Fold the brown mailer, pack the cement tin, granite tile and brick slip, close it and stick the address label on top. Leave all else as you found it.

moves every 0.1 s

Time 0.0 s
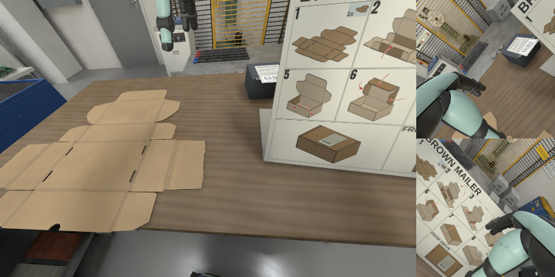C549 R592494272500600500519500598081t513490603i518589604m503590605e611498198 L488509310500600500481500402081t513510603i518411604m503410605e414494279 E512525

R499498499 L499499499
R499496498 L499496498
R498491496e496488493 L499490497e499490495
R498484495501500500500e493477487 L498483496501500500500e498481491
R498477494e491469485 L498477495e498475489
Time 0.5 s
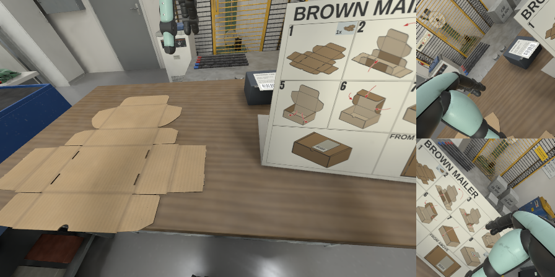C547 R593495274500600500519500598081t513490603i518589604m503590605e609498197 L489510312500600501481501402081t513510603i518411604m503410605e415494279 E512525

R498475495501500499500e489466487 L498475496e499474490
R499472498e487463489 L499472498500500499500e501473490
R499476500e490466491 L499476500e501475492
R499478500e492468492 L499478500e501476493
R499478500e493469493 L499479499e501477494
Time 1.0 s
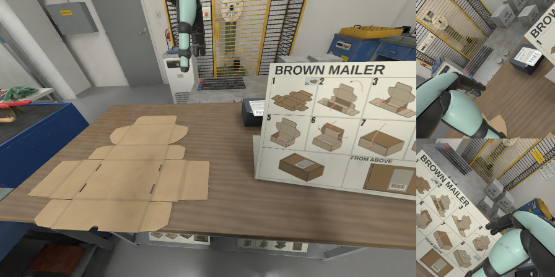C542 R595499283501600501519499598081t513490603i518589604m503590605e605497200 L491514322501600501481501402081t513510603i518411604m503410605e417497284 E512525

R499478499e493470494 L499479499501500500500e501477494
R499478499e493471494 L499479499e502478494
R500480499e494472495 L499480500e502479495
R500480500e495473495 L499480500e502479495
R499480500e494473496 L499480500e502479495
